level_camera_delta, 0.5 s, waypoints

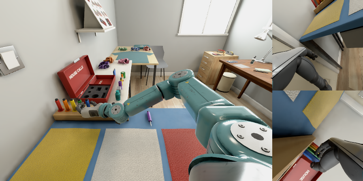R -253 374 462, -49 13 86, -87 4 -50, 27, tips 15 26 125, 21 67 126, 4 67 125. L -248 518 -19, 2 100 -2, 77 -3 -64, 96, tips 15 12 123, 21 -106 124, 4 -106 125. Base. Head -50 32. Camera 1313, 0 53 85, 100 0 0

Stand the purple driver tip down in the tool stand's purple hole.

R529479467486504496499t500501500m501500500 B500500500 E501501
